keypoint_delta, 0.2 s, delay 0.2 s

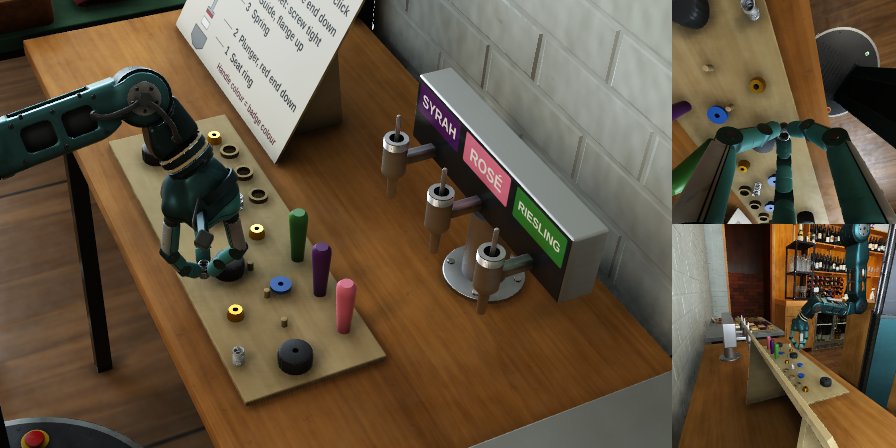R -123 955 1006, 0 100 0, -93 0 37, 9, tips 0 -13 151, 11 6 152, -11 6 152. Base. Camera 1010, 3 66 75, 100 -4 0

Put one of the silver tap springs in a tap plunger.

R547419523489501502507500497t500506497i491495495m509495495 B500500500
